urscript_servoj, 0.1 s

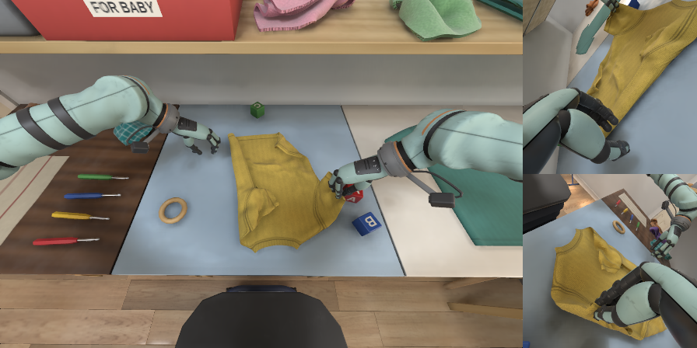R joints 73 91 -56 133 125 -58 -13, 409 -180 88, -1 0 -100, 13 99 0, 0, tips 13 31 106, 20 41 105, 5 41 107. L joints 78 70 -56 106 119 -65 -16, 546 155 75, 9 0 -100, -18 98 -1, 24, tips 13 -21 105, 17 -58 106, 4 -58 106. Torso joints 122. Base. Head 0 40. Camera 230 0 449, 54 0 -84, 0 -100 0
servoj([1.2790, 1.5892, -0.9785, 2.3147, 2.1826, -1.0056, -0.2316]) # right
rq_move(255) # right
set_thumb([0.013, 0.031, 0.106]) # right
set_index([0.020, 0.041, 0.105]) # right
set_middle([0.005, 0.041, 0.107]) # right
servoj([1.3543, 1.2268, -0.9750, 1.8456, 2.0824, -1.1401, -0.2750]) # left
rq_move(179) # left
set_thumb([0.013, -0.021, 0.105]) # left
set_index([0.017, -0.058, 0.106]) # left
set_middle([0.004, -0.058, 0.106]) # left
set_torso([0.122])
set_base([0.000, 0.000, 0.0000])
set_head([0.0003, 0.6998])

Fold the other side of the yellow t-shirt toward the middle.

set_thumb([0.015, 0.053, 0.097]) # right
set_index([0.016, 0.029, 0.100]) # right
set_middle([0.004, 0.032, 0.102]) # right
servoj([1.3418, 1.2286, -0.9632, 1.8088, 2.0976, -1.1451, -0.3261]) # left
set_head([0.0017, 0.6985])
